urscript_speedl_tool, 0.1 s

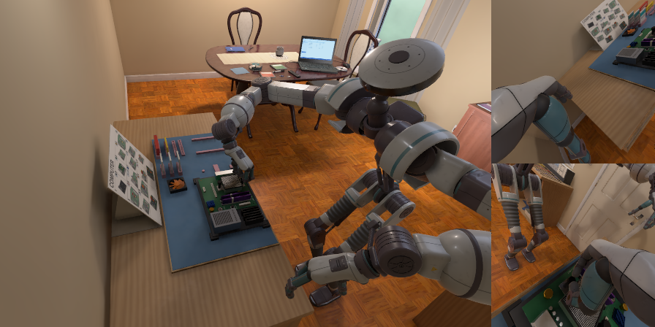R 57 863 953, 0 100 1, 70 1 -71, 3, tips 23 40 133, 27 72 135, 9 55 87. L 254 713 364, 1 100 0, 100 -1 -1, 119, tips 22 14 152, 30 -130 154, 6 -130 154. Base. Camera 949, 5 63 78, 100 -9 0

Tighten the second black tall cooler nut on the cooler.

speedl(in_tool([-0.002, -0.004, 0.000, 0.00, -0.05, 0.13]), a=5) # right
rq_move(255) # right
set_thumb([0.006, 0.020, -0.010]) # right
set_index([0.000, -0.010, -0.010]) # right
set_middle([0.000, 0.000, -0.020]) # right
speedl(in_tool([0.000, 0.000, 0.000, 0.00, 0.00, 0.00]), a=5) # left
rq_move(0) # left
set_thumb([0.000, 0.000, 0.000]) # left
set_index([0.000, 0.000, 0.000]) # left
set_middle([0.000, 0.000, 0.000]) # left
set_base([0.000, 0.000, 0.00])
